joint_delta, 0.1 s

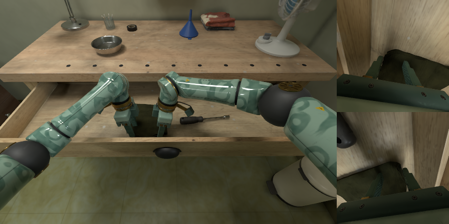R joints 89 6 -99 67 -109 82 127, 523 32 753, -15 20 -97, -99 1 16, 50. L joints 59 22 -48 82 106 -130 0, 526 145 753, -16 -13 -98, 99 -1 -16, 50. Torso joints 232. Base. Head 0 50. Camera 190 0 1261, 64 0 -77, 0 -100 0

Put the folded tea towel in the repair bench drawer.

R505501500505500505503500 L506502497503508496507500 B500500500
